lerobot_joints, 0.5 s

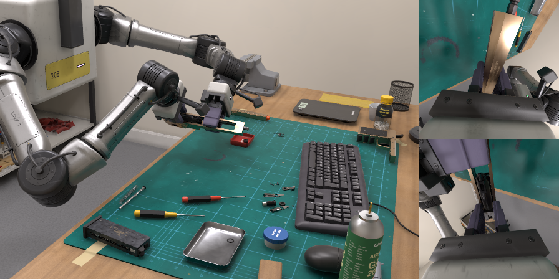R joints 48 29 -41 118 83 -84 69, 446 -40 125, -2 71 -71, 1 -71 -71, 20. L joints 76 28 -79 96 99 -55 60, 538 -22 104, 0 -71 -70, 0 -70 71, 22. Torso joints 331. Base. Camera 919 -1139 554, -30 87 -38, 94 34 5
{"right_j1.pos": 48.0, "right_j2.pos": 28.6, "right_j3.pos": -41.0, "right_j4.pos": 117.9, "right_j5.pos": 82.6, "right_j6.pos": -84.4, "right_j7.pos": 68.8, "right_grip.pos": 21, "left_j1.pos": 76.0, "left_j2.pos": 28.1, "left_j3.pos": -78.6, "left_j4.pos": 95.6, "left_j5.pos": 98.9, "left_j6.pos": -54.9, "left_j7.pos": 60.1, "left_grip.pos": 23, "t1.pos": 330.8, "forward.pos": 0.0, "left.pos": 0.0, "turn_left.pos": 0.0}

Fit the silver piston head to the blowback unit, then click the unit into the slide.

{"right_j1.pos": 47.8, "right_j2.pos": 28.2, "right_j3.pos": -41.3, "right_j4.pos": 117.6, "right_j5.pos": 82.1, "right_j6.pos": -84.1, "right_j7.pos": 68.5, "right_grip.pos": 10, "left_j1.pos": 76.0, "left_j2.pos": 28.1, "left_j3.pos": -78.5, "left_j4.pos": 95.5, "left_j5.pos": 99.1, "left_j6.pos": -55.0, "left_j7.pos": 60.0, "left_grip.pos": 10, "t1.pos": 330.9, "forward.pos": 0.0, "left.pos": 0.0, "turn_left.pos": 0.0}
